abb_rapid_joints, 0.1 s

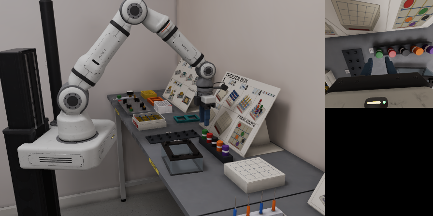R joints -18 33 103 0 45 -6, 566 163 953, -1 0 -100, 41 -91 0, 36. Torso joints 530. Base. Camera 554 -1178 1410, -12 95 -28, 99 12 -3
MoveAbsJ [-17.9,32.9,103.0,-0.1,44.7,-6.5], vmax, fine, tool0;
g_MoveTo 36.1;
Set_torso [530.2];
Set_base [0.0,0.0,0.0];

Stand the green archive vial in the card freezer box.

MoveAbsJ [-17.9,33.3,103.2,-0.4,44.0,-6.3], vmax, fine, tool0;
